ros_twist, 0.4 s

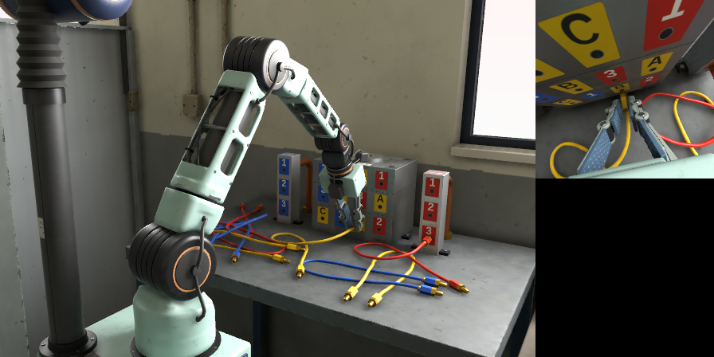R 667 -22 58, 49 0 -87, -1 -100 0, 17. Base. Camera -515 -555 474, 81 55 -23, 56 -83 0

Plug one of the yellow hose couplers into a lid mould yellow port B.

twist: {linear: {x: 0.051, y: 0.000, z: 0.000}, angular: {x: 0.00, y: 0.00, z: 0.00}}
gripper: {position: 0.000}
cmd_vel: {linear: {x: -0.001, y: 0.000}, angular: {z: 0.000}}
